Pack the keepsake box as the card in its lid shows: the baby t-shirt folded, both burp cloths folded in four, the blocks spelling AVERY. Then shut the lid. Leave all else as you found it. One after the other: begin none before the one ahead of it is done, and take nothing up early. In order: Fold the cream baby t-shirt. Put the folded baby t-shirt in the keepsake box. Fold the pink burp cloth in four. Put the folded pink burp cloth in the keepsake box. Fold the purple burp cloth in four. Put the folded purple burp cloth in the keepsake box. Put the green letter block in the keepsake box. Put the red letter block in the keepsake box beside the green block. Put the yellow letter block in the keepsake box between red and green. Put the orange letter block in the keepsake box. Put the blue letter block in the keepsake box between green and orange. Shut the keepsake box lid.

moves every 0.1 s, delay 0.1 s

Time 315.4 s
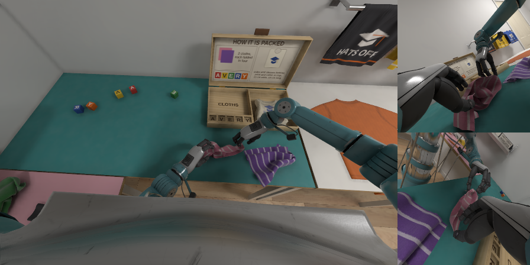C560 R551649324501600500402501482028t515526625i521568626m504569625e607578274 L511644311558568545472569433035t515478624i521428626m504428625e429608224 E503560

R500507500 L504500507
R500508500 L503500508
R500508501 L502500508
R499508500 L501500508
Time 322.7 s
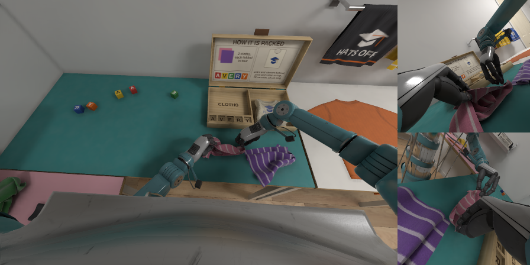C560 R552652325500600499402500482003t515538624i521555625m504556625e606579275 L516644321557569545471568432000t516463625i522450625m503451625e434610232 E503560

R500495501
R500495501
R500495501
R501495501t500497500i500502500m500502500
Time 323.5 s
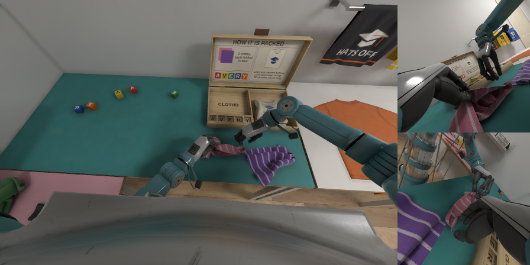C560 R553647326500600499401500485026t515526624i521568625m504568625e608577274 L516644321557569545471568432000t516463625i522450625m503451625e434610232 E503560

R500492501500504500500
R501492501500505500500
R501491500500505500500
R500492500501504500500
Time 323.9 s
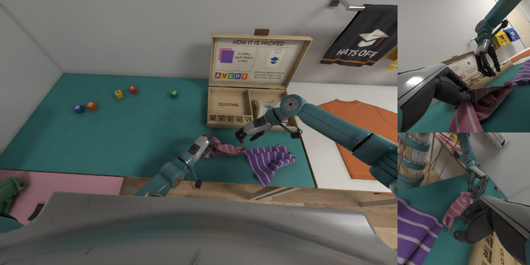C560 R553643326500600500400500492028t515526624i521568625m504569625e610576273 L516644321557569544471568432000t516463625i522450625m503451625e434610232 E503560

hold
R500499500
hold
hold
R499504498499499500500i500499500
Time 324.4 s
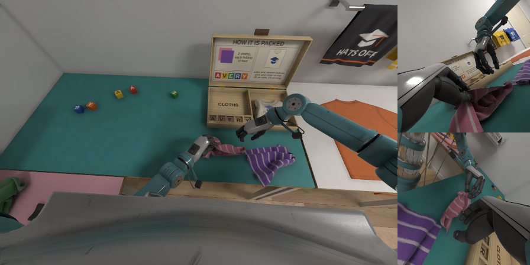C560 R553641326500600500400500496028t515526624i521568625m504569625e612575272 L516644321557569545471568432000t516463625i522450625m503451625e434610232 E503560

R498508496499498500500t500505499i500497499m500499500
R498510494500497500500t500501500i500499500
R498510495500497500500t500504500i500497500
R498510495500497500500t501508498i500495499m500498499
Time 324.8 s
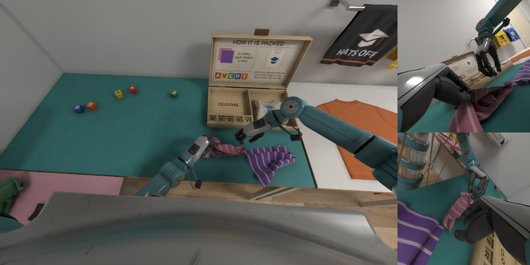C560 R552644324500600500400500492024t515528624i521567625m504568625e611576272 L516644321557569544471568432000t516463625i522450625m503451625e434610232 E503560

R498510495500497500500t500498500i500501500m500499500
R499510496
R499510497
R499511498
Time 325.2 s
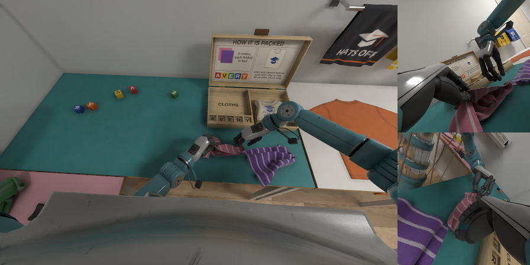C560 R552649323500600500401500489024t515528624i521566625m504567625e610578271 L516644321557569545471568432000t516463625i522450625m503451625e434610232 E503560

R499510498
R500506498
hold
hold
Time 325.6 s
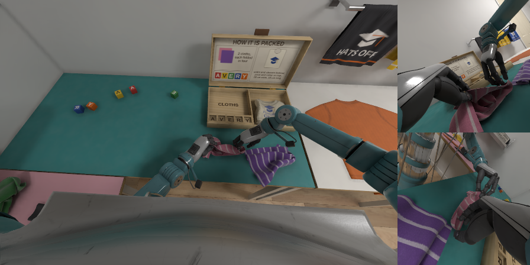C560 R551652322500600500401500489026t515526624i521567625m504567625e609580271 L516644321557569545471568432000t516463625i522450625m503451625e434610232 E503560

R500500500
R500501500
R500503500
R500505500
R500505500
R499505500
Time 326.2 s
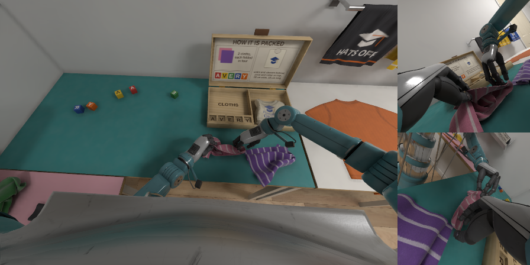C560 R552653322500600500401500489026t515526624i521567625m504567625e608580271 L516644321557569545471568432000t516463625i522450625m503451625e434610232 E503560

R499506500
R500506500
R500506501
R500500500
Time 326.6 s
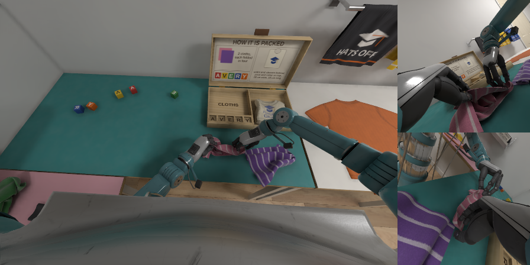C560 R551655322500600500401500489026t515526624i521567625m504567625e607581271 L516644321557569545471568432000t516463625i522450625m503451625e434610232 E503560

hold
hold
hold
hold
hold
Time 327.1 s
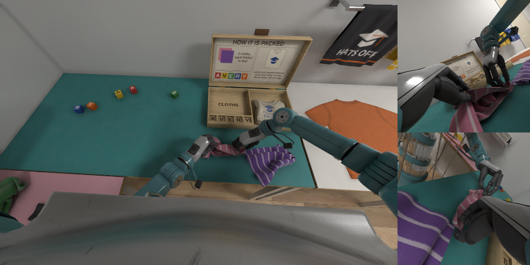C560 R551655322500600500401500489026t515526624i521567625m504567625e607581271 L516644321557569545471568432000t516463625i522450625m503451625e434610232 E503560

hold
R501501500i500501501
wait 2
R500502500
hold
Ri500499500m500499501
R501502500t500502500i500497499m500499500
R503502501t500500501i500497500
R504502501t500503501m500497500
R504502500t500503500i500497500m500498500
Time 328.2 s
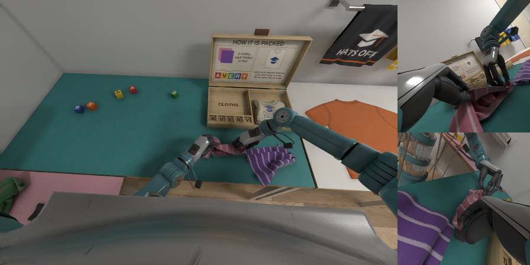C560 R552655322500600500401499489023t515527624i521565625m504566625e607581271 L516644321557569545471568432000t516463625i522450625m503451625e434610232 E503560

R504502500t500502500i500498500m500499500
R504502500t500506500i500495500m500495500
R504502500
R504502500t500505500i500494500m500495500
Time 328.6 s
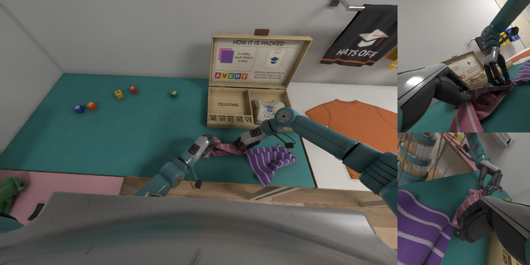C560 R553655322499600500401499489018t515530625i521563626m504564625e608581271 L516644321557569545471568432000t516463625i522450625m503451625e434610232 E503560

R504503500t500502499i500498499m500499499
R504502500t501507498i500494498m500497499
R503502500t501513496i500491497m500496499
R502502500t501515495i499490496m500495498
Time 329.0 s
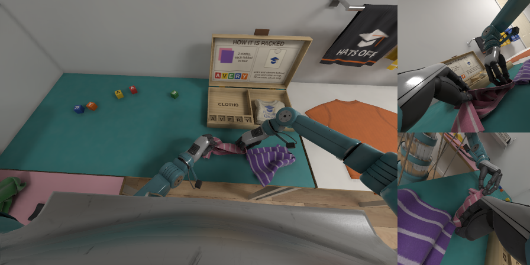C560 R554655322500600500401500489008t515535624i521558625m504559625e608581270 L516644321557569545471568432000t516463625i522450625m503451625e434610232 E503560

Ri499492497
R501502500m500498499
hold
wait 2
R500498501 L500498501
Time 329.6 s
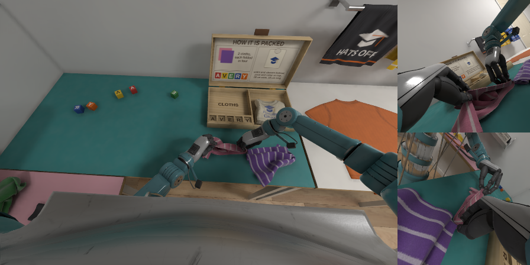C560 R554656322500600500401500489000t515542622i520555624m504554623e608581270 L516644321557569545471568432000t516463625i522450626m503451625e434610232 E503560

R499495502 L500495501
R497493502500501500500 L499494501
R497492502500502500500 L499495501
R497491502 L499494501
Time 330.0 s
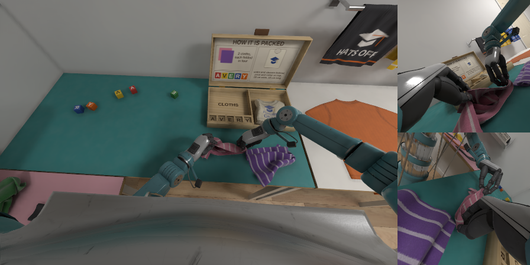C560 R554654323500600499401500490000t515542622i520555624m504554623e608580270 L516642321557569545471568432000t516463625i522450626m503451625e434610232 E503560

R497490502501502500500 L499492502
R497488502501506500500 L499492502499500502500
R497487501500510500500 L498490502499499503500
R496486501500512500500 L497489503498499504500
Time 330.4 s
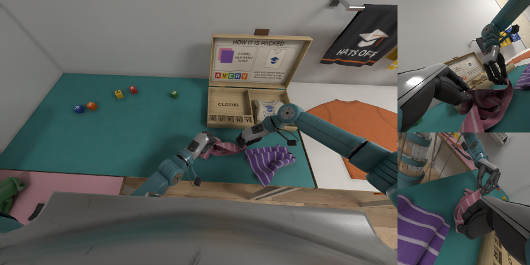C560 R553649324500600500400500495000t515542622i520555624m504554623e610579270 L515639322557570544470567432000t516463625i522450626m503451625e434610232 E503560

R495485502500513500500 L496488504498499505500
R495484502500513500500 L496488504498498505500
R496484502500512500500 L496488504497498504500
R496484502500512501500 L497488503497499504500
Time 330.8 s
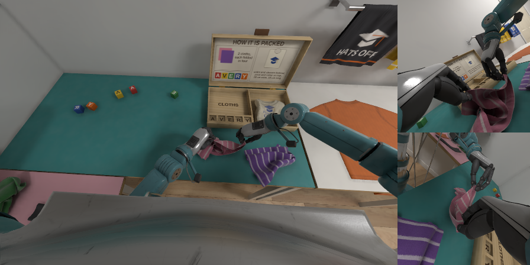C560 R551643324501600500401501514000t515542622i520555624m504554623e614577267 L513634323551574543468563430000t516463625i522450626m503451625e436610230 E503560

R496484502500513500500 L496488504498499505500
R495484502500513500500 L496488504498498505500
R494484502500512500500 L495487504498498504500
R493484502500512501500 L494487504497498504500
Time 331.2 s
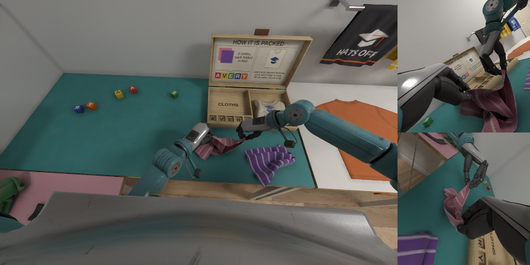C560 R549636325501600500405500532000t515542622i520555624m504554623e617574266 L511629325545579541465558426000t516463625i522450626m503451625e439610229 E503560

R492484503501513502500 L492487504496498505500e503501505
R492483503502514503500 L492486504496498505500e498501509
R492483502502514502500 L492486504496497504500e494501513
R492483502502513502500 L491486504496497504500e493501515
